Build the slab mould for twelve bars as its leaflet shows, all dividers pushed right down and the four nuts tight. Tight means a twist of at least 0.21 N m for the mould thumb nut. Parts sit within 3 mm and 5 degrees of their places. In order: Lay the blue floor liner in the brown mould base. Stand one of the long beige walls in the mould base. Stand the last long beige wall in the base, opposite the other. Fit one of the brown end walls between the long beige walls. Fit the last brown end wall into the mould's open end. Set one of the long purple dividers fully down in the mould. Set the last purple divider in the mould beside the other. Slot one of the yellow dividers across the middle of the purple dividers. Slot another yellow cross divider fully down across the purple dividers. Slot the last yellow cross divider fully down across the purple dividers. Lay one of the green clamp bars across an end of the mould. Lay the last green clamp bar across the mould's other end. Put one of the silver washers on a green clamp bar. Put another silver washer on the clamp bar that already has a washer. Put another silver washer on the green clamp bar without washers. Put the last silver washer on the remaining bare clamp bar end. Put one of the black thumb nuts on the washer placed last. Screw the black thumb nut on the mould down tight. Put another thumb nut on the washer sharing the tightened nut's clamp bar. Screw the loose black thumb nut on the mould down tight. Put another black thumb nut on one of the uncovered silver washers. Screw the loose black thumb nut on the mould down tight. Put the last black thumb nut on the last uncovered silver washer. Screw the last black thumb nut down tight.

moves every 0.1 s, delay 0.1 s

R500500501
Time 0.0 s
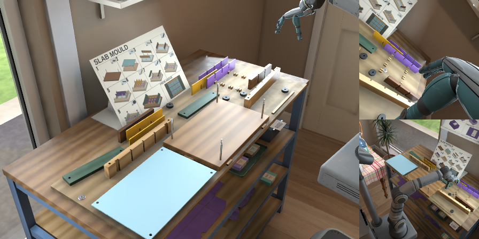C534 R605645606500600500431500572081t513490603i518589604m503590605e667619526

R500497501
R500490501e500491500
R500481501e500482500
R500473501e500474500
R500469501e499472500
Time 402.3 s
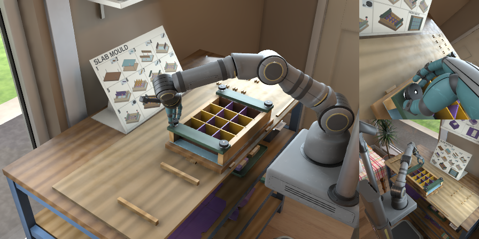C534 R496690528500600500534500594034t512516604i520563605m505562605e567632509

R497499512500491500500
R490499516500483500500
R488499520500477500500t501503500
R492499523500474501500t502506500
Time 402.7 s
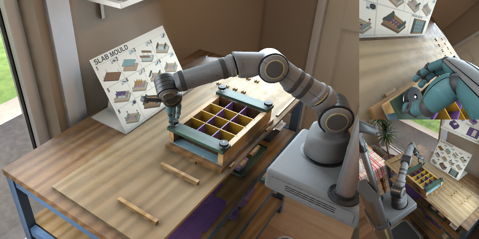C534 R494690531500600500523500597039t511511605i520563605m505562605e569630511

R501499522500473501500t502508500
R509499518500473500500t500510499
R514499509500473500500t496510499
R516500499500473500500t493506499
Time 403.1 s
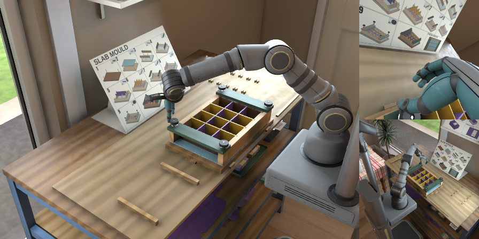C534 R494690538500600500493500600032t519518604i520563605m505562605e576622514

R513500489500472500500t493501499e528478503
R508500482500472500500t494498500e524483502
R499500479500473500500t497495500
R490500477500473500500t498492501
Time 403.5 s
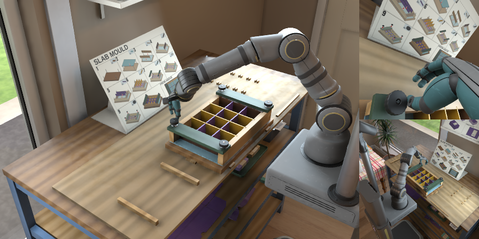C534 R498690535500600500462500593025t510525603i520563605m505562605e584616515

R482500481500474500500t501491501
R476500487499473500500t504492502
R474500497499474501500t509496502
R476500506499474501500t510502501
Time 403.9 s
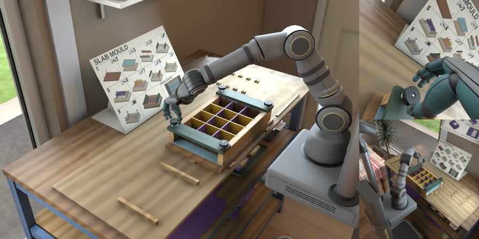C534 R494690529500600500439500579038t505512604i520563605m505562605e585616516

R483499514500474501500t508507500
R491499518500473501500t504510500
R502499518500473500500t500510499
R510500516500473500500t496509499
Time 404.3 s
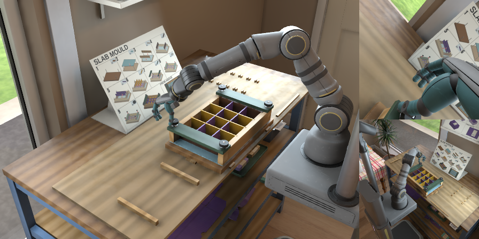C534 R487690531500600500415500553037t521513605i520563605m505562605e585617522

R517500508500474500500t494504500
R520501499500473500500t492497501
R518501488500473500500t491492501
R514501479500473500500t493487502
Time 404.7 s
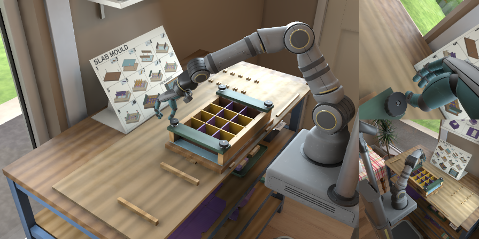C534 R491690533500600501403500525021t514529602i520563605m505562605e592615528

R506501474499473500500t498484502
R497500473499473500500t503485502
R488500477499473500500t508491502e490524531
R482500484499474500500t510498501
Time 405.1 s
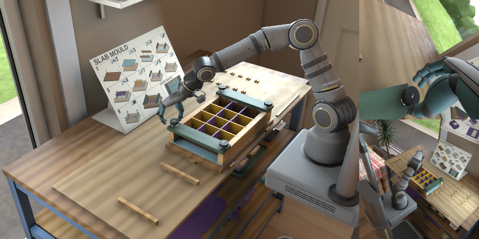C534 R494691526500600501400500498038t504512604i520563605m505562605e593617533

R481500495499474500500t509505501
R482500504499474500500t506510500
R488500512499473500500t501513500
R496501518499473501500t497514499
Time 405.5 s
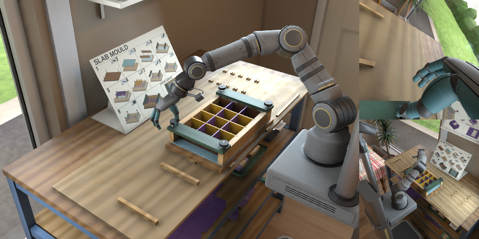C534 R488690522500600500407500464043t523506605i520563605m505562605e587630545

R506501520500473501500t490511499
R515502518500473500500t488504500
R522502509500473500500t488496501
R525502502500474499500t491489502
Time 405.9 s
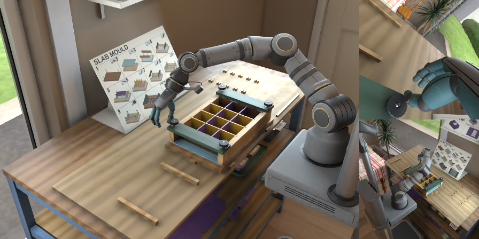C534 R489690526499600501422500438020t515530601i520563605m505562605e586638552

R521501498499481499500t495484503
R514501498t501482504
Rt506485503
Rt509491502
